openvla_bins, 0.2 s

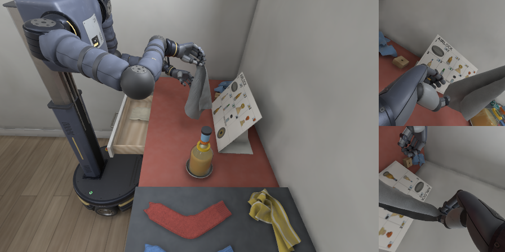R 54 -288 908, 85 49 17, 22 -63 75, 0, tips 14 43 124, 22 50 126, 4 48 125, -13 47 121, -27 49 109. L -6 -249 1151, 32 80 -50, -93 18 -31, 30, tips 15 -24 124, 21 -69 125, 4 -69 125, -13 -69 122, -28 -71 109. Base. Camera 1572, 8 -72 -69

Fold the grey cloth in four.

128 128 128 130 140 128 0 128 128 128 128 128 128 128 128 128 128 128 128 128 128 128 128 128 128 128 128 128 79 128 128 128 128 128 128 128 128 128 128 128 128 128 128 128 128 128 128
